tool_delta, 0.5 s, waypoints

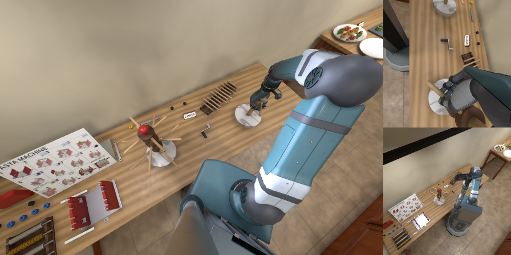R 399 637 430, 57 80 -18, -76 60 24, 7, tips 15 36 123, 25 58 126, 6 58 125. Base. Camera 1737, 0 90 43, 100 0 0

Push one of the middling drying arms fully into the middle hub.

R500500500500500500506t500497500i499503500m500503500 B500500500
